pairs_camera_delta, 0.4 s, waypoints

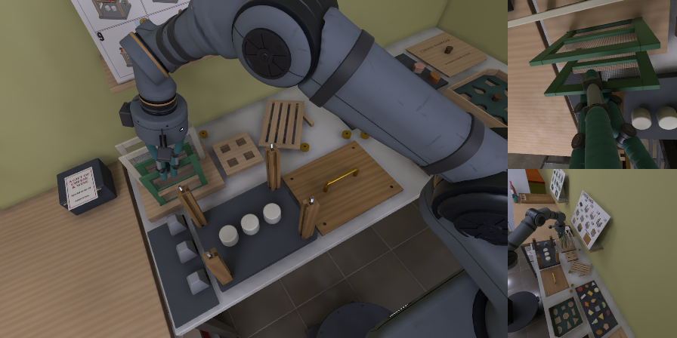R -205 6 645, -16 62 77, 53 -60 60, 11. Base. Camera 670, -9 -56 -82

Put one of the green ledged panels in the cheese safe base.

position x=+8 y=-49 z=-145 rotation rx=+0.2 ry=+0.0 rz=+0.1 grip=-11 | base forward=+0 left=+0 turn_left=+0.0
